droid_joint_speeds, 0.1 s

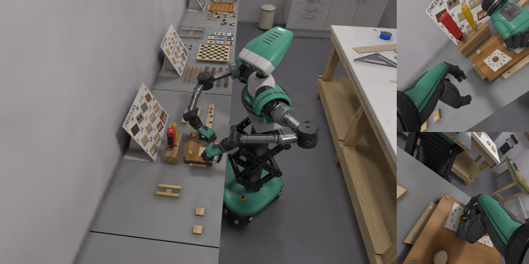R joints 83 1 -89 69 115 -86 -93, 373 121 905, 1 1 -100, -93 37 -1, 13, tips 17 27 106, 17 67 108, 7 43 74, -10 40 66, -21 39 59. L joints 53 109 -54 128 100 -41 -4, 395 352 993, 0 0 -100, -91 42 0, 44, tips 15 -17 124, 24 -77 125, 7 -77 125, -10 -40 66, -21 -39 59. Torso joints 270. Base. Camera 661 1355 2155, -14 -72 -68, -98 18 1

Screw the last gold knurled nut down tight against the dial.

[0.00, -0.25, -0.01, -0.28, -0.08, -0.38, -0.57, 0.89, 0.001, -0.032, 0.001, 0.010, -0.020, 0.000, 0.000, 0.000, 0.000, 0.000, 0.000, 0.000, 0.000, 0.000, 0.000, 0.00, -0.01, 0.01, 0.01, -0.02, -0.01, 0.03, 0.54, 0.000, 0.000, 0.000, 0.000, 0.000, 0.000, 0.000, 0.000, 0.000, 0.000, 0.000, 0.000, 0.000, 0.000, 0.000, 0.001, 0.000, 0.000, 0.00]
